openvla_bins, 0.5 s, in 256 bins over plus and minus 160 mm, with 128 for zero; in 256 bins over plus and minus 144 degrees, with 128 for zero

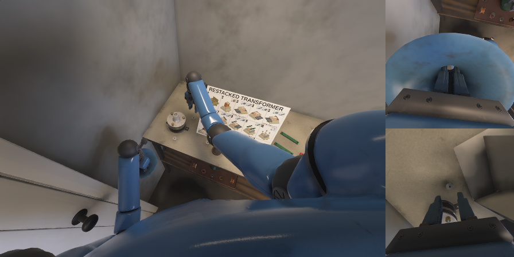R 6 -123 900, 1 54 84, 79 51 -33, 36. L -249 201 757, 0 54 84, 92 34 -22, 13. Base. Head -17 57. Camera 798, 0 -54 -84

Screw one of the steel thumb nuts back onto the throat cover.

128 151 165 128 128 128 98 128 128 128 128 128 128 49 128 128 128 128 128
